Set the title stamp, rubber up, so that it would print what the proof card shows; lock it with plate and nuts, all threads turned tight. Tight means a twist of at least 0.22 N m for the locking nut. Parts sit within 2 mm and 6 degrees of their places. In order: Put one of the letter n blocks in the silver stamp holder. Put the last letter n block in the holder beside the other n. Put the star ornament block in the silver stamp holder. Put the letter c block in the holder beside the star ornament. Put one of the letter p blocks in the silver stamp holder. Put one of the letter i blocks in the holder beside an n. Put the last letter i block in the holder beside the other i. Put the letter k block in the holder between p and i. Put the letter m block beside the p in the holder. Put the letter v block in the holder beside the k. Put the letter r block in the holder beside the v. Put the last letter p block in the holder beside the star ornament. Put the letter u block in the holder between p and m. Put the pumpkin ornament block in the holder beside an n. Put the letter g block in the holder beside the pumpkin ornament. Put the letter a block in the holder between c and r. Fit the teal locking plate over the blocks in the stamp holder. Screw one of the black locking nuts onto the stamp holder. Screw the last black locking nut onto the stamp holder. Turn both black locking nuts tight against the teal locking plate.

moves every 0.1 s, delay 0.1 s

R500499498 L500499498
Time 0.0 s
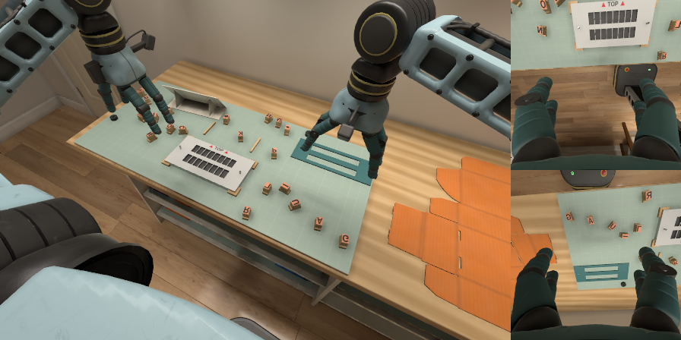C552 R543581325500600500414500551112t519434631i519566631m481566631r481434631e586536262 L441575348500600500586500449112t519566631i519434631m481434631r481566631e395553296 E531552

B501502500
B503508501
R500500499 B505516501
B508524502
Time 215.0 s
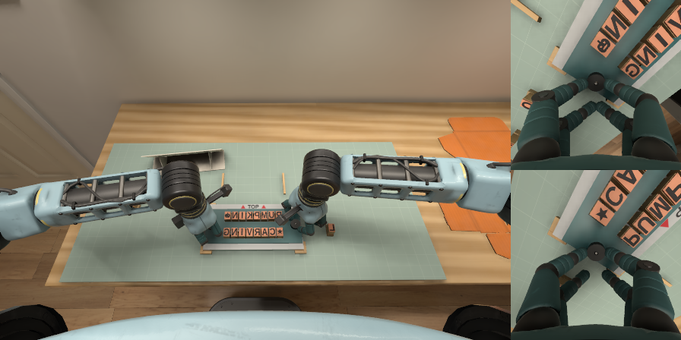C557 R532642304500600500440501580022t519482632i519520631m481516631r481484631e603569284 L470642298500600500560500420018t518518630i519483630m481495627r481506627e398577274 E500557

Rt500522490i500468484m500471484r500528484
Rt500519491i500470485m500478487r500521487
Rt500520492m500483490r500517491
hold
Rt500520491m500483489r500517490
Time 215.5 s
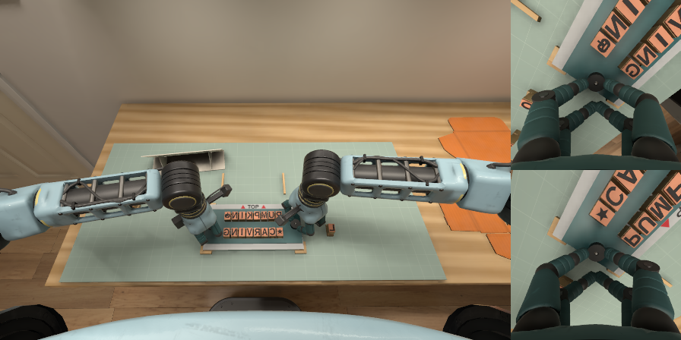C557 R532642304500600500440500580018t519484631i519518631m481505627r481494627e603570283 L470642298500600500560500420018t518517629i519483630m481496627r481506627e398577274 E500557

hold
Rt500519492i500471486m500483490r500517490
R501500499500503500500t500523489i500465481m500478486r500522486 L500500500500503500500
R501500498500508500500t500524488i500463479m500477484r500523484 L500500500500508500500
R501500498500513500500m500476484r500524484 L499500501500513500500
R502500497500517500500 L499500501500516500500
R502500497500518500500 L499500502500517500500
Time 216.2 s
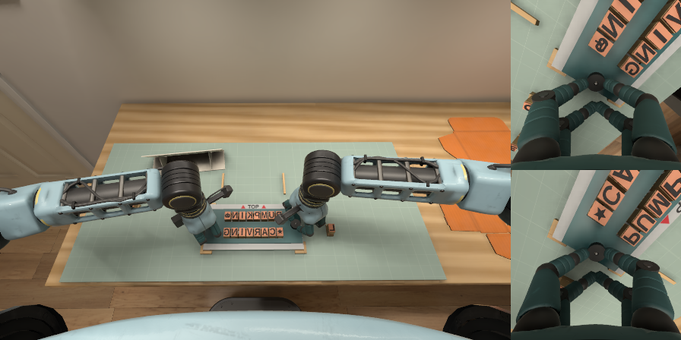C557 R532642303500600500446500584017t518484631i519518631m481505627r481495627e603570283 L470643298500600500555500416018t518517629i519483630m481496627r481506627e398577274 E500557

R502500497500518500500 L499500502500517500500
R501500497500515500500 L500500502500515500500
R501500498500510500500 L501500501
hold
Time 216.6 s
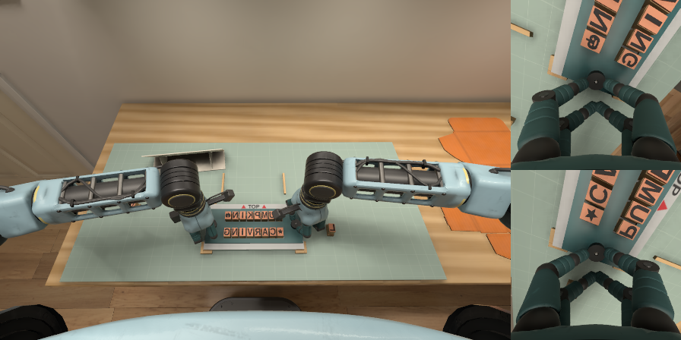C557 R532642303500600500461500592018t517484631i519518631m481505627r481495627e604571282 L469643299500600500540500408017t518517629i519484630m481496627r481506627e398576275 E500557

hold
hold
hold
L502500500500505500500
L502500501500510500500
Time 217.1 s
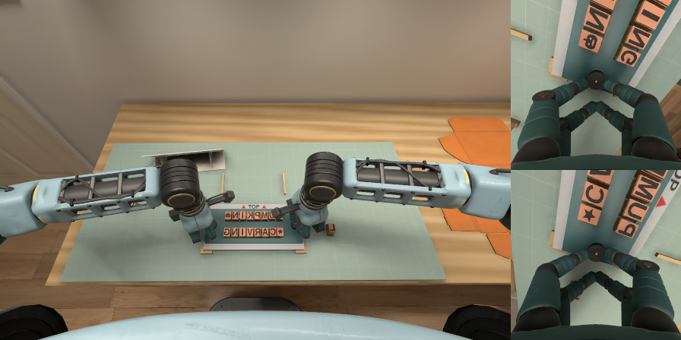C557 R532642302500600499467501594018t517484631i519518631m481505627r481495627e604571282 L469643299500600500535500406017t518517629i519484630m481496627r481506627e398576275 E500557

L502500502500514500500
L502500502500514500500
Ri499464479 L503500501500511499500
Ri499464479
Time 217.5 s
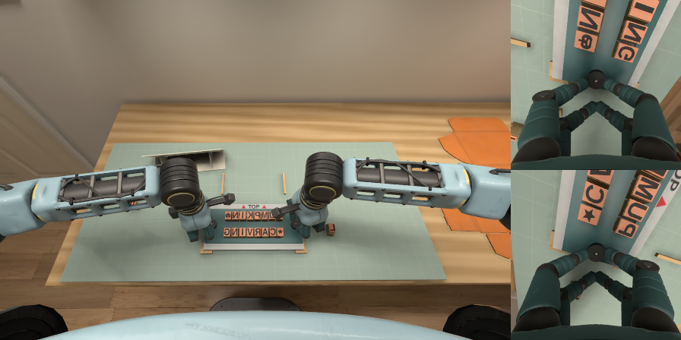C557 R533642302500600499467501594018t517484631i519518631m481505627r481495627e604571282 L469643300500600500523500403017t518517629i519484630m481496627r481506627e398575276 E500557

Ri499464479
Ri498464479
Ri498463479
Ri498463478
Ri498463478 L503500500500504500500
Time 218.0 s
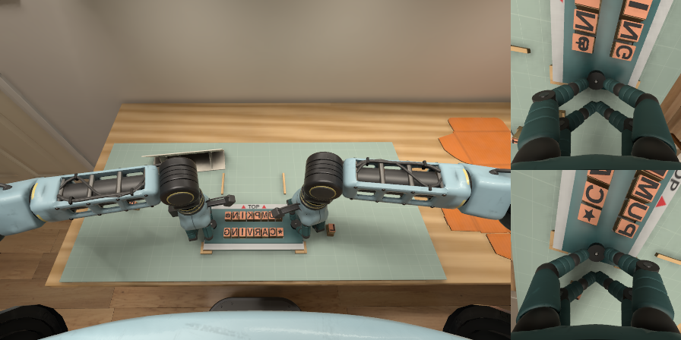C557 R532642302500600499466501594018t517484631i519518631m481505627r481495627e604571282 L469643300501600500518500402017t518517629i519483630m481496627r481506627e397575275 E500557

Ri498463478 L502500501500511500500
Rt502524488i498463478 L502500502500514500500e502495505
Ri498463478 L502500501500511500500
Ri498463478
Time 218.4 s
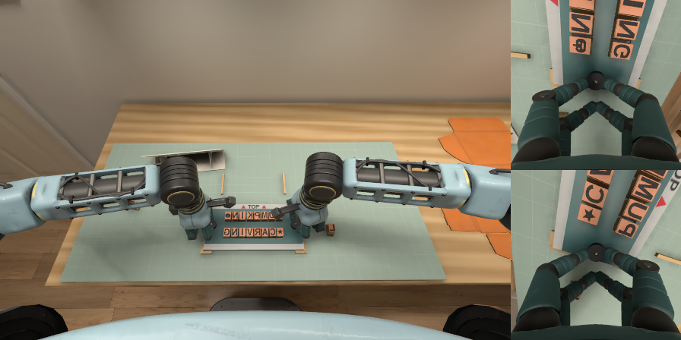C557 R532642302500600499467501594018t517484631i519518631m481505627r481495627e604571282 L469643300500600500512500401017t518517629i519483630m481496627r481506627e398574276 E500557

Ri497463478
Ri497463478
Ri497463478
Ri497463478 L502500499500502500500
Ri497463478 L502500500500508500500
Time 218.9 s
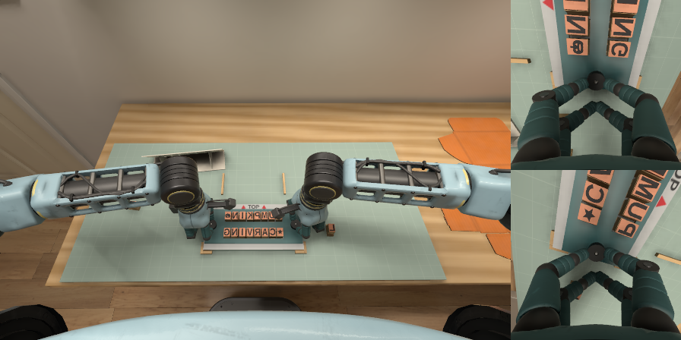C557 R532643302500600499466501594018t518484631i519518631m481505627r481495627e604571282 L469643300500600500505500400017t519517629i519483630m481496627r481506627e398574277 E500557

Ri497463478 L502500502500514500500
Ri497463478 L502500501499513500500
Ri497463478
Ri497463478
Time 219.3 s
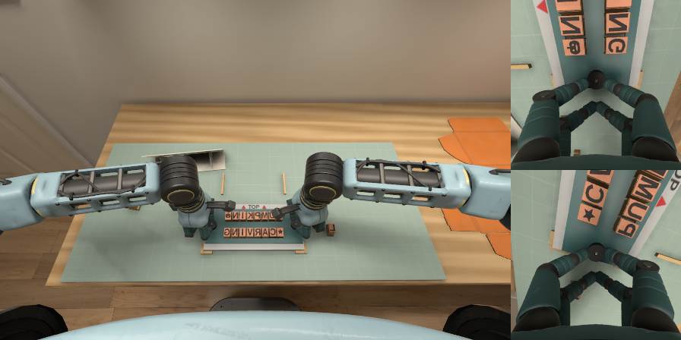C557 R533643302500600499466501594018t518484631i519518631m481505627r481495627e604571282 L469643301500600500496500400017t518517629i519484630m481496627r481506627e398573277 E500557

Ri497463478 L504500499500502500500
Ri497463478
Ri497463478
Ri497463478 L504499499500500500500t500489496i500518493m500514493r500486493
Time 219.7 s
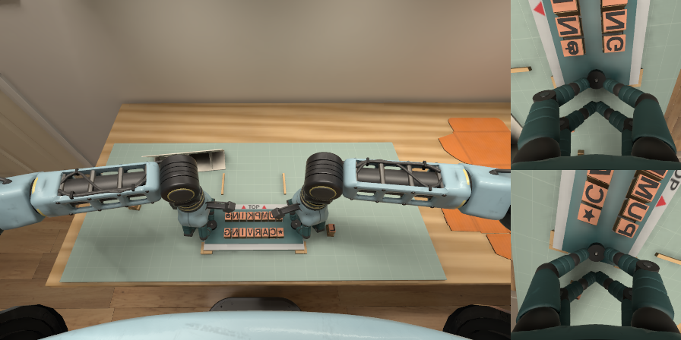C557 R533642302500600499466501594018t518484631i519518631m481505627r481495627e605571282 L469643301500600500491500400016t518517629i519484630m481496627r481506627e398573277 E500557

Ri496463478 L504498499t500499500i500499500m500499500r500499500
Ri496463478 L503497498500495500500t500502500i500498500m500498500r500502500
Ri496463478 L503498497500487500500t500504500i500496500m500496500r500504500
Ri496463478 L502498495500476500500
Ri496463478 L502499493500464500500
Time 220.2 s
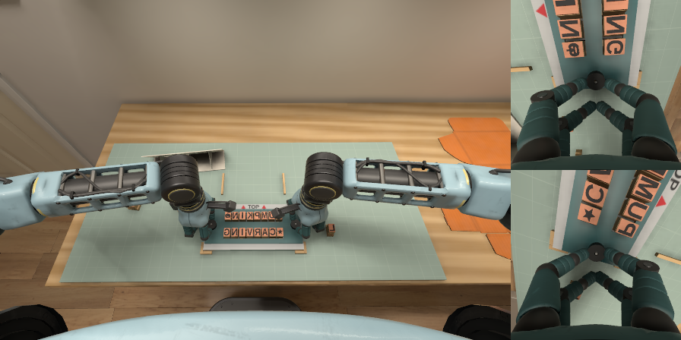C557 R532642302500600499466500594018t518484631i519518631m481505627r481495627e604571282 L469642301500600500497500400023t518519630i519480630m481493628r481508628e398573277 E500557

Ri496463478 L502500492500456500500i500501500m500493501r500506501
Ri496463478 L503500492500452500500t500500501i500500501m500489502r500509502e501508495
Ri496463478 L503501493500460500500i500499500m500489502r500509502
Ri496463478 L502501495500475500500r500507502
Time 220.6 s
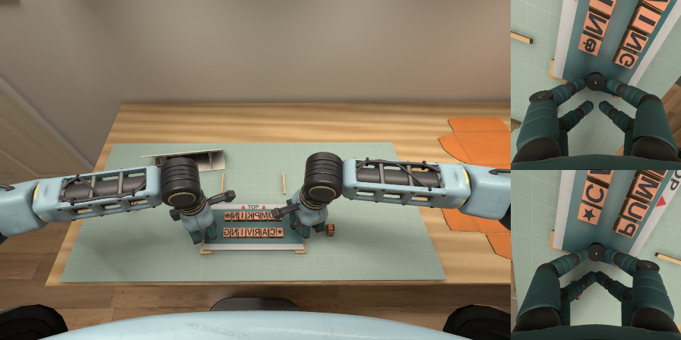C557 R532642302500600499467500594018t518484631i519518631m481505627r481495627e604571282 L469642299500600500534500406025t518521630i519480630m481489628r481512628e398576275 E500557

Ri496463478 L501502498i500499500m500496501
Ri496463478 Lt501501501m500497501r500503501
Ri496463478
Ri496463478 L500501499t501501500
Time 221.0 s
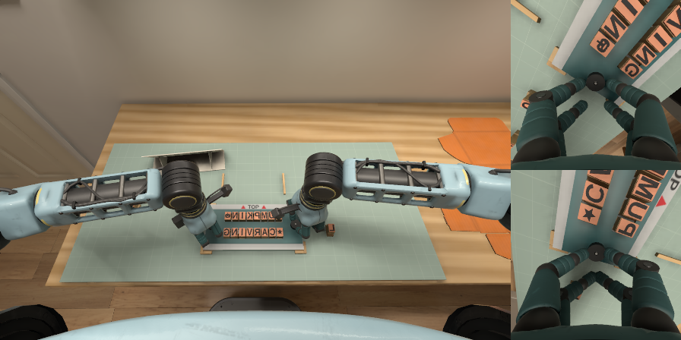C557 R532643302500600499467500594018t518484631i519518631m481505627r481495627e604571282 L470643298500600500560500420026t518521631i519479630m481480630r481520631e398577275 E500557

Ri496463478
Ri496463478
Ri496463478 Lt500496500i500504500m500504500r500496500
Ri495463477
Ri495463477 Lm500504500
Ri495463477 Lt500496500i500499500m500504500r500496500
Ri495463477 Lt500501500m500504500r500496500
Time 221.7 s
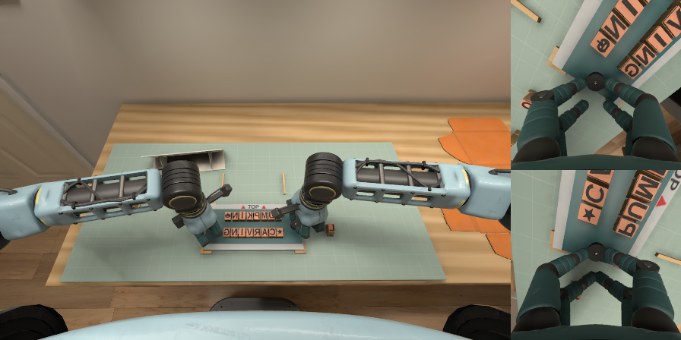C557 R532643302500600499467500594018t518484631i519518631m481505627r481495627e604571282 L470643298501600500560500420022t519519631i519480631m481482631r481518631e398577275 E500557

Ri495463477 L500501500500500501500m500504500r500496500
Ri495463477 L500501500t500492497i500514495m500512495r500488495
Ri495463477 Lt500482492i500527488m500524487r500476487
Ri495463477 Lt500475488i500536481m500531480r500469480
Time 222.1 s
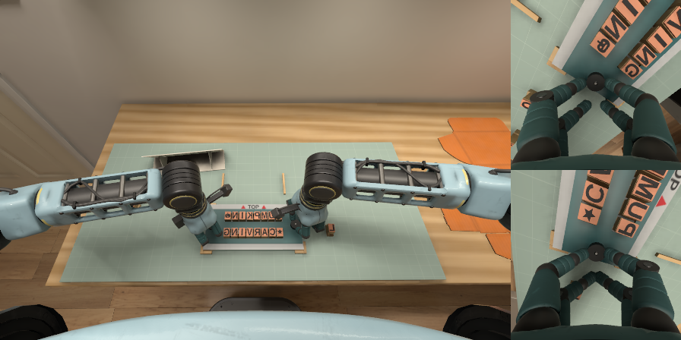C557 R532643302500600499467501594018t518484631i519518631m481505627r481495627e604571282 L470643298500600500560500420021t519518630i519481630m481488630r481513630e398577275 E500557

Ri495463477 Li500534481m500523484r500476484
Ri495463477 Li500534481m500523485r500477485
Ri495463477
Ri495463477
Ri495463477 L500500500500503500500
Ri495463477 L499500500500508500500
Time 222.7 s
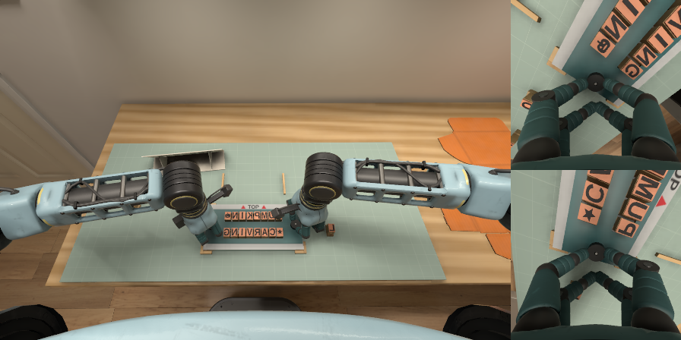C557 R532643302500600499467501594018t518484631i519518631m481505627r481495627e604571282 L470643298500600500560500420017t519517630i519483630m481495626r481505626e398577275 E500557

Ri495463477 L499500501500513500500
Ri495463477 L499500501500516500500
Ri495463477 L499500502500517500500
Ri494463477 L499500502500517500500
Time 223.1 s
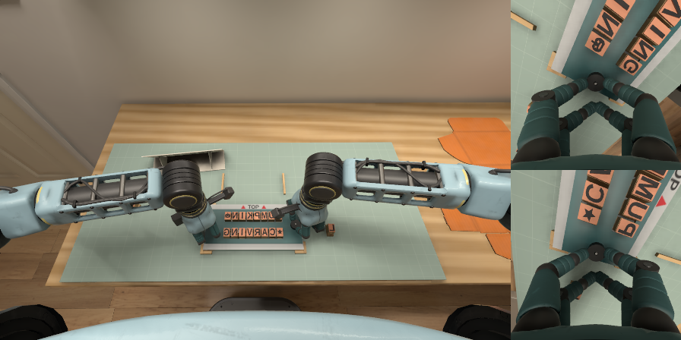C557 R532643302500600499466501594018t518484631i519518631m481505627r481495627e604571282 L470643298500600500548500412018t520517630i519483630m481495626r481505626e398577275 E500557

Ri494463477 L500500502500515500500
Ri494463477 L500500501
Ri494463477
Ri494463477
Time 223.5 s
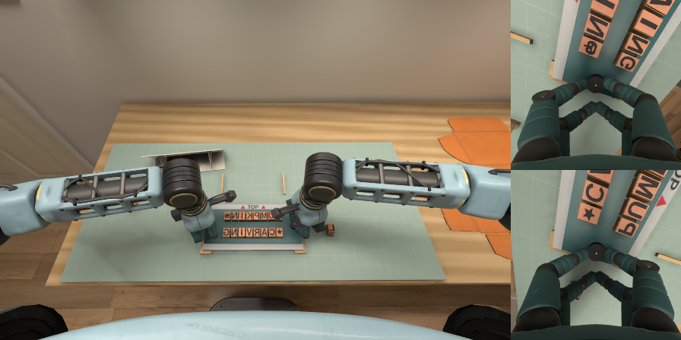C557 R532643302500600499466500594018t518484631i519518631m481505627r481495627e604571282 L470643299500600500535500406017t520516630i519483630m481495626r481505626e398576276 E500557

Ri494463477
Ri494463477
Ri494463477 L499500498500501500500
Ri494463477 L498500499500506500500
Ri494463477 L498500500500511500500
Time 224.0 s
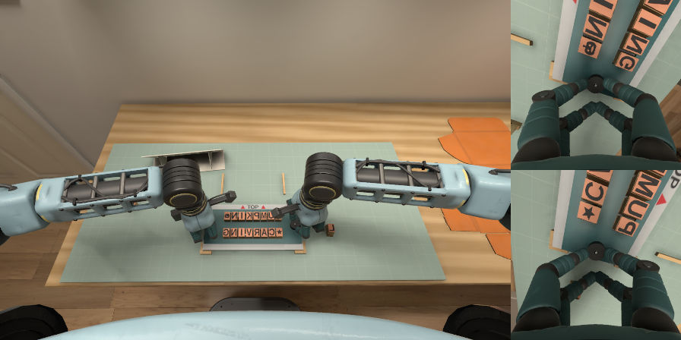C557 R532643302500600499467500594018t518484631i519518631m481505627r481495627e604571282 L470643299500600500533500406017t520516630i519483630m481495626r481505626e398576275 E500557

Rt501524489i494463477 L498500501500515500500
Ri494463477 L498500501500516500500
Ri494463477 L497500501500512500500
Ri494463477
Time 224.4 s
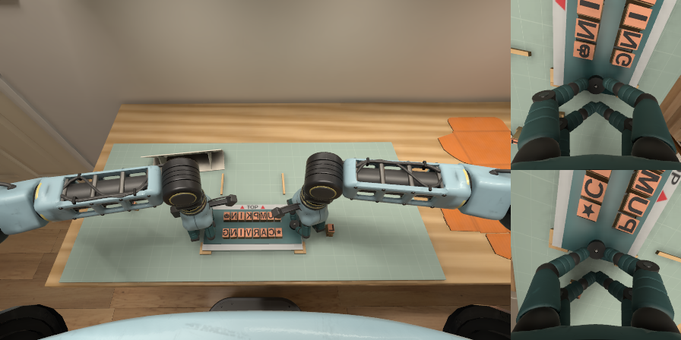C557 R532643302500600499467500595017t519484630i519517630m481505627r481495627e604571281 L469643300500600500518500402017t520516630i519483630m481495626r481505626e397575276 E500557

Rt500523489i494463477
Ri494463477 L497500499i501533480
Ri494463477 Li501533480
Ri494463477 Li502533481
Ri494463477 L496499499t499488496i501518493m500512494r500488494
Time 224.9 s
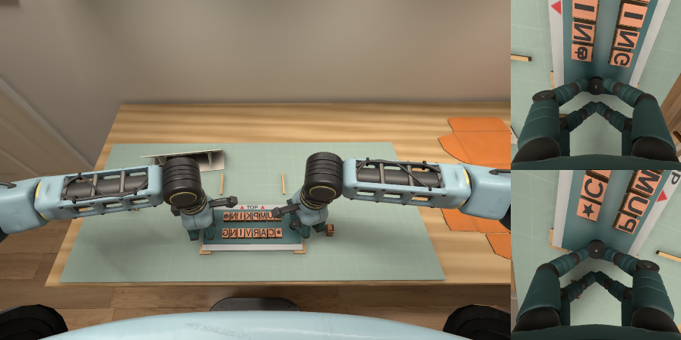C557 R532643302500600499467501595017t519484630i519517630m481505627r481495627e603571281 L469643300500600500514500401016t520516629i519484630m481495626r481505626e397575276 E500557

Ri494463477 L496498499t500501500i500499500m500499500r500499500
Ri495463477 L496497498500494500500t500502500i500498500m500498500r500502500
Ri495463477 L497497497500486500500t500504500i500496500m500496500r500504500
Ri495463477 L499498495500474500500e500502499
Ri495463477 L501499493500461500500e501505498
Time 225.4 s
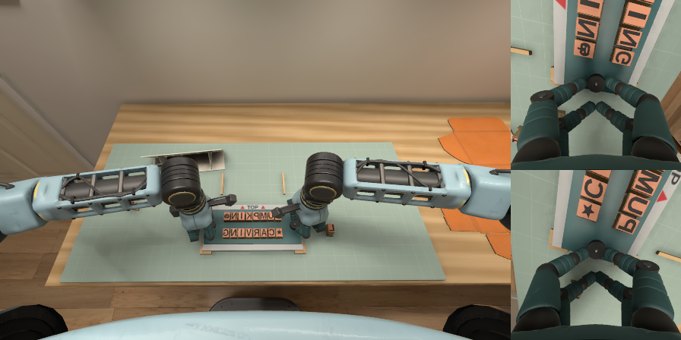C557 R532643302500600499468501595017t519484630i519517630m481505627r481495627e604571281 L469642299500600500520500402022t520519630i519481630m481492627r481508627e397575276 E500557

Ri495463477 L502501493500460500500i500501500m500494501r500506501
Ri495463477 L501502495500472500500t499500500i500500501m500491502r500509502
Ri495463477 L500502497t499501501i500499501m500490503r500510503
Ri495463477
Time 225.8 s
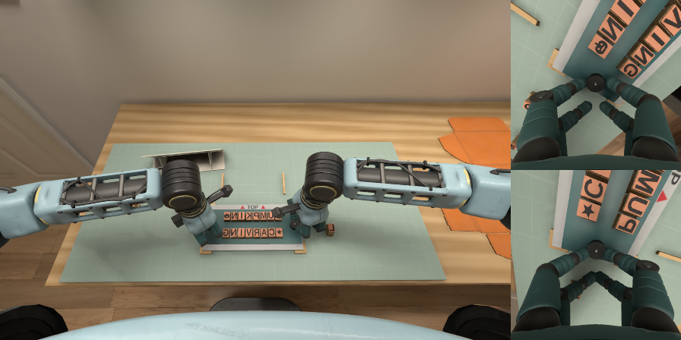C557 R532642302500600499468501595017t519484630i519517630m481505627r481495627e604571281 L470642298500600500558500419025t520521630i519479631m481485628r481515628e398577275 E500557

Ri495463477 Li500499500
Ri495463477
Ri495463477
Ri495463477 Li500499500
Ri495463477 Lt500496500i500504500m500503501r500497501
Ri495463477
Ri495463477 L498501499t500495500
Ri495463477 Lt500495500i500499500m500504500r500496500
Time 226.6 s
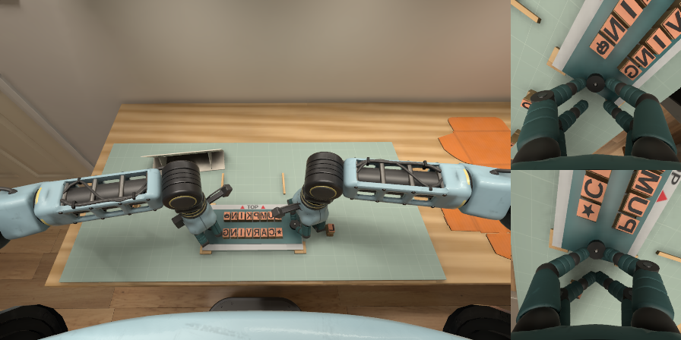C557 R532642302500600499468501595017t519484630i519517630m481505627r481495627e604571281 L470642298500600500560500420023t519519631i519480631m481482631r481518631e398577275 E500557

Ri495463477 Lt500499500i500501500m500501500r500499500
Ri495463477 Lt500491496i500516494m500514494r500486494
Ri495463477 L498501499t499482492i500530486m500526486r500474486
Ri495463477 Lt499476488i500537479m500533480r500467480
